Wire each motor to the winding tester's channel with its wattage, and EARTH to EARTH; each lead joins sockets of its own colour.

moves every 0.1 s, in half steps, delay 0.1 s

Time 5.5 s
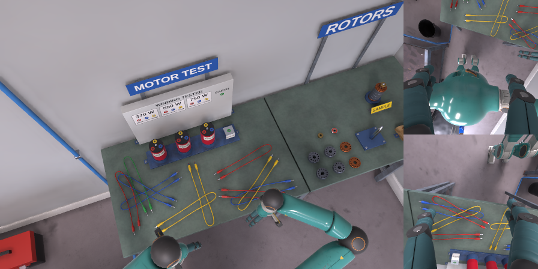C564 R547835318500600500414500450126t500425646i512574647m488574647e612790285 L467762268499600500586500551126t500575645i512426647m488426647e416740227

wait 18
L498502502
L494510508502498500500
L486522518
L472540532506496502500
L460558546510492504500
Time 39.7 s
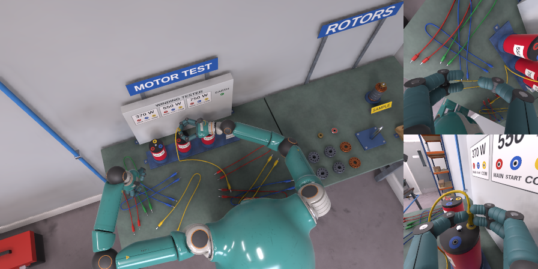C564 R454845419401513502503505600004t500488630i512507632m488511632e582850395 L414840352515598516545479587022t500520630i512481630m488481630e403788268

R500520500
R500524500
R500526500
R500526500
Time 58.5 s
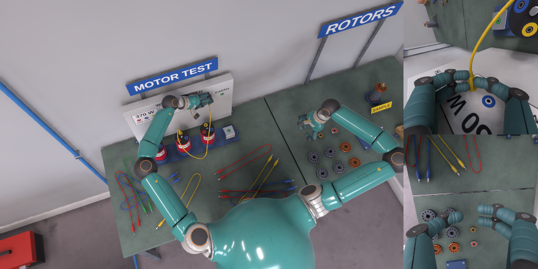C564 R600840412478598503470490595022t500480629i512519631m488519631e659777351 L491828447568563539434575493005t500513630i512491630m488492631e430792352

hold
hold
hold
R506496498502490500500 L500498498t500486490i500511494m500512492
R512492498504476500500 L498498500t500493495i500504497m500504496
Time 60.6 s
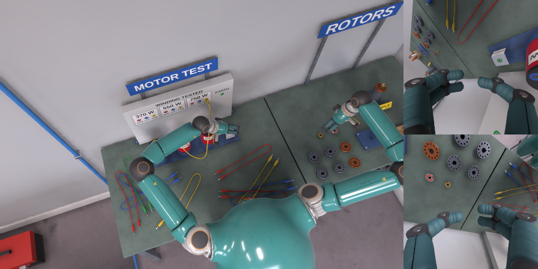C564 R624824411478598503437489423022t500480629i512519631m488519631e661775339 L519837411556579525419544539022t500520629i512481630m488481630e431778348

R526484500506474498500 L591542441510544526500
R522488500 L591544441510544524500
R512492498 L593542441510546522500
R504496498 L593542439508546522500
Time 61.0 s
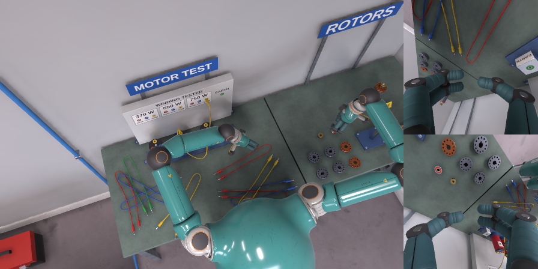C564 R630821411479598503455493411022t500480629i512519631m488519631e662775337 L539846398546588514430526567022t500520629i512481630m488481630e448774356

L593542439506546520500
L593544439504544518500
L593544439502544516500
L593544439502544514500
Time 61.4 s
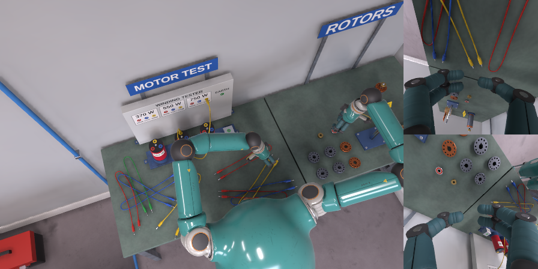C564 R631820411479598504455493411022t500480629i512519631m488519631e662775337 L561857382533594503458512590022t500520629i512481630m488481630e476778365

L593546439502542512500
L589548441500538512500
L572554453500532510500
L550560467500524506500
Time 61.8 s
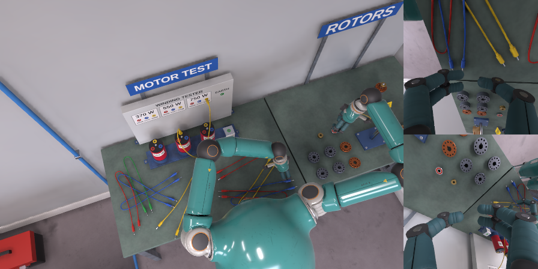C564 R631820411479598504455493411022t500480629i512519631m488519631e662775337 L579866371524597495483509598022t500520629i512481630m488481630e494784365

L524550484500514502500
L508534494
L502518500
L500508500
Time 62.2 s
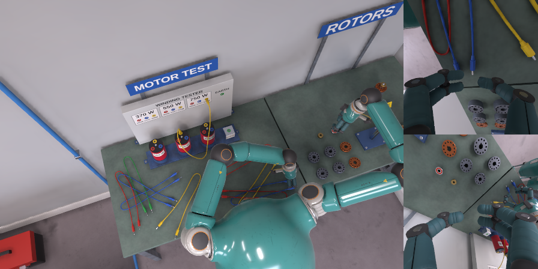C564 R631820411479598504455493411022t500480629i512519631m488519631e662775337 L585877366521598492495509599022t500520629i512481630m488481630e504792364

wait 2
L500500500
hold
L500502500
L494510500500496500500
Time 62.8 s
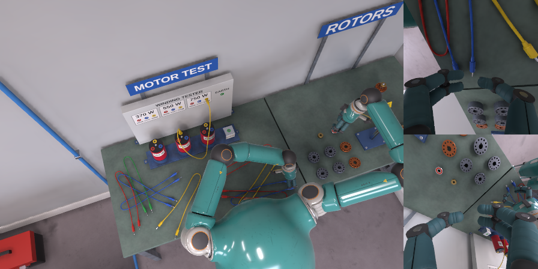C564 R631820411479598504455493411022t500480629i512519631m488519631e662775337 L586878366521597493495509599022t500520629i512481630m488481630e504793365

L490518498500494500500
L486524498500494500500
L484526500500494500500
L488528500
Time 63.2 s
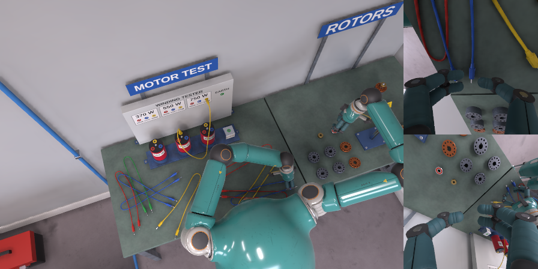C564 R631820411479598504455493411022t500480629i512519631m488519631e662775337 L583882366521598493491509599022t500520629i512481630m488481630e503794365

L498528500
L504526500
L506520500
L504514500
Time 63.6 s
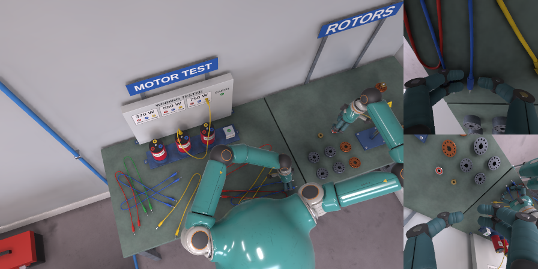C564 R631820411479598504455493411022t500480629i512519631m488519631e662775337 L583888366521597493490509599022t500520629i512481630m488481630e503797365

L502508500
hold
Lt500501502i500500501
L500506498
L500504498t500496502i500503501m500504500
Lt500496501i500504501m500505500
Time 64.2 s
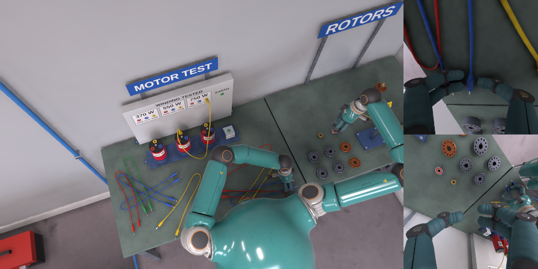C564 R630820411479598504455493411022t500480629i512519631m488519631e662775337 L583888366521598494490508599021t500519628i512481630m488481630e504797365

L498504498i500505500
Lt500497500i500505500m500505500
Li500504500m500505500
Lt500497501i500504501
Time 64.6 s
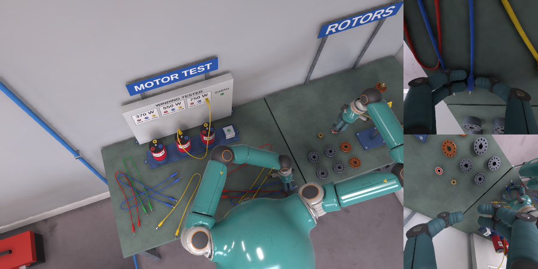C564 R631820411479598504455493411022t500480629i512519631m488519631e662775337 L583888366521597494490509599012t500515629i512486630m488486630e504797365

Lt500497501i500504501m500504501
Lt500502500i500504500m500499500
Lt500502500i500502501m500499500
Lt500497498i500501499m500503498
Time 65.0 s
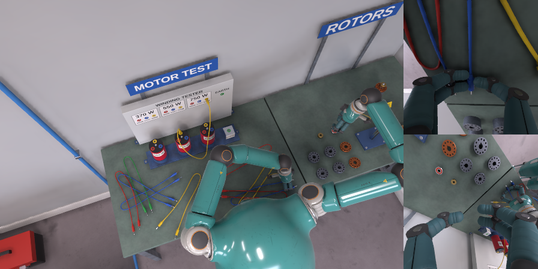C564 R630820411479598504455493411022t500480629i512519631m488519631e662775337 L583888366522597493490509599007t500513630i512490630m488489631e503797365

Lm500503499
hold
Li500502499m500503499
Lt500496498
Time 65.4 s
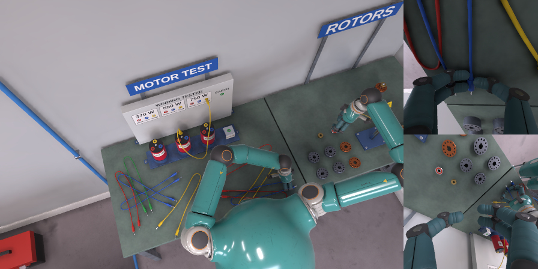C564 R630820411479598504455493411022t500480629i512519631m488519631e662775337 L583888366522597493490509599006t500513629i512490630m488490630e503798365

Li500503499m500504499
Lt500495498
hold
Lt500494497i500504498m500506498
hold
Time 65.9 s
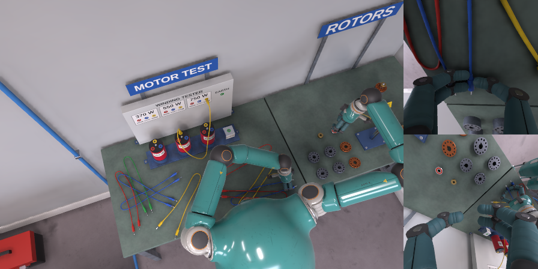C564 R630820411479598504455493411022t500480629i512519631m488519631e662775337 L583888366522597493490509599006t500512629i512490630m488489630e503798365

hold
Lt500493496i500506498m500507497
hold
Lt500491495i500506497m500508496
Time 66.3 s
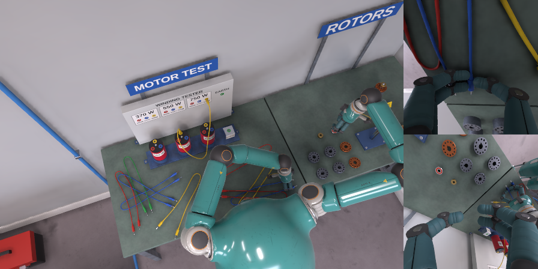C564 R630820411479598504455493411022t500480629i512519631m488519631e662775337 L583888366522597493490509599005t500512629i512491630m488490630e503798365

hold
hold
hold
hold
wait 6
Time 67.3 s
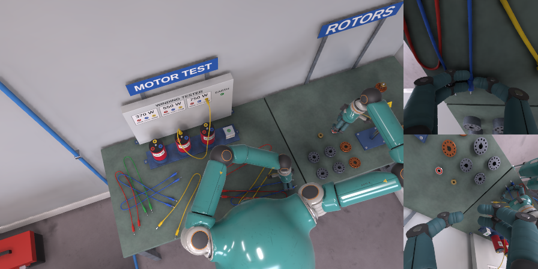C564 R630820411479598504455493411022t500480629i512519631m488519631e662775337 L583888366522597493490509599005t500512629i512491630m488490630e503798365

hold
hold
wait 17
L500500500t500490494i500508496m500510495
L500494500t500486491i500510494m500513493
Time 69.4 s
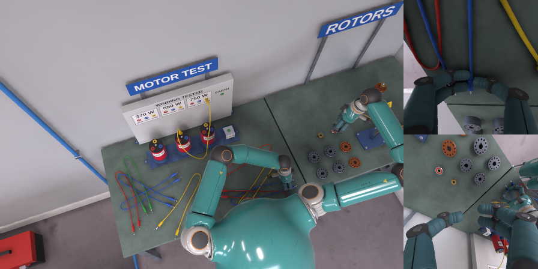C564 R630820411479598504455493411022t500480629i512519631m488519631e662775337 L583888366522597493490509599005t500512629i512491630m488490630e503798365

L498482500t500487492i500509495m500512494
L498470500t500489493i500507496m500510495
L496458500
L492446502
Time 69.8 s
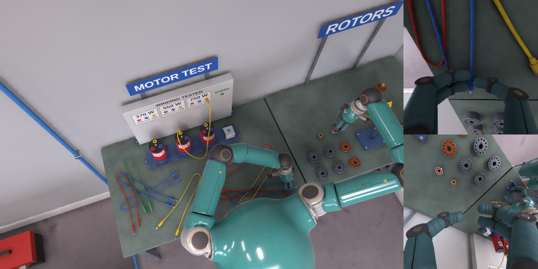C564 R631820411479598504455493411022t500480629i512519631m488519631e662775337 L582882366521597494490509599005t500512629i512492630m488489631e502794365

L484432504498496496500
L478418502494490490500
L470400504490484484500
L462384506486480480500t500488493i500508496m500511494
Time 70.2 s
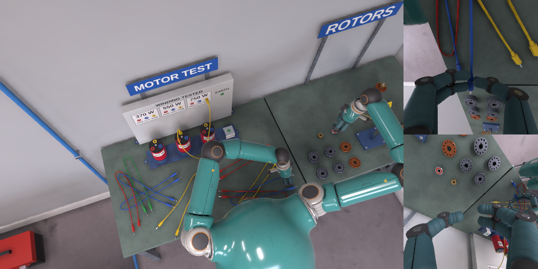C564 R631820411479598504455493411022t500480629i512519631m488519631e662775337 L579868366527596492485512598005t500512629i512492630m488489631e495787366

L458374506482478478500t500487491i500509495m500512493
L458370506478476476500t500486490i500510494m500514492
L458370506476474474500t500485490i500511494
L458370506474474474500
